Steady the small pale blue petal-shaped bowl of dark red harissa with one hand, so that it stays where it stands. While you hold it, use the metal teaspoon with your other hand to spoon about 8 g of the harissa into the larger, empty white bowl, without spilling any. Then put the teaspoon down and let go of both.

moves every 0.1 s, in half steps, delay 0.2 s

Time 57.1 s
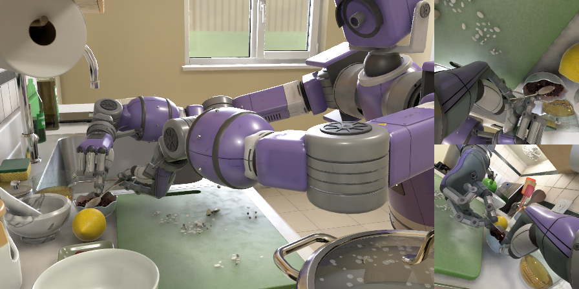C516 R438579448502587450503450413000t515538625i517552626m506544568r490541561e502555516 L453573449413512548467413462000t515461624i524449626m507447625r490457555e537537366

hold
L500502500
hold
hold
Rt500505498
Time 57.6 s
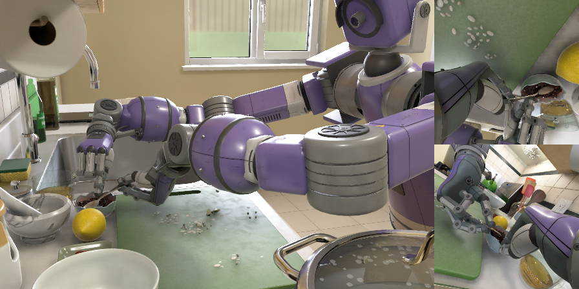C516 R438579448502587450503450413000t515538625i517552626m506544568r490541561e502555516 L452576448413509548472410467000t515461624i524449626m507447625r490457555e537538366

Lt505484494i497509496
hold
hold
hold
hold
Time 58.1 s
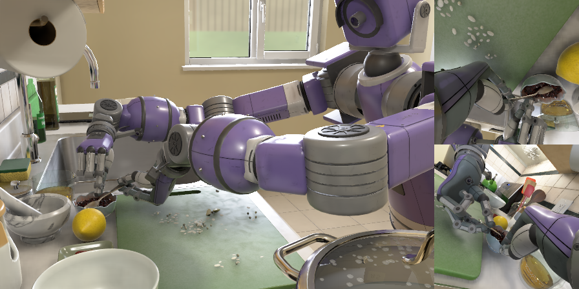C516 R438579448502587450503450413000t515538624i517552626m506544568r490541561e502555516 L452576448413510548472410467000t516461624i523449626m507447625r490457555e537538366

hold
hold
hold
hold
hold
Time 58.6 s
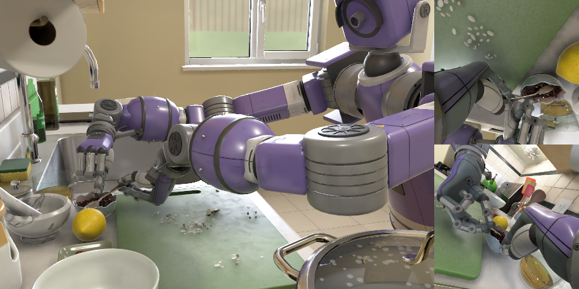C516 R438579448502587450503450413000t515538624i517552626m506544568r490541561e502555516 L452576448413510548472410467000t516461624i523449626m507447625r490457555e537538366

hold
hold
hold
hold
hold
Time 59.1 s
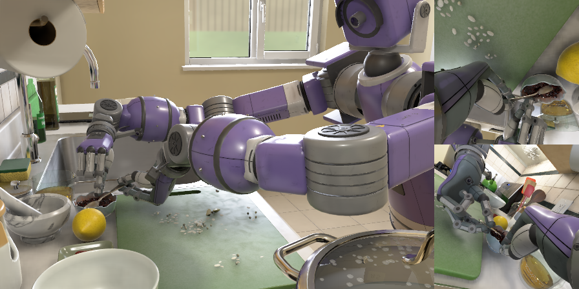C516 R438579448502587450503450413000t515538624i517552626m506544568r490541561e502555516 L452576448413510548472410467000t516461624i523449626m507447625r490457555e537538366

hold
hold
hold
hold
hold
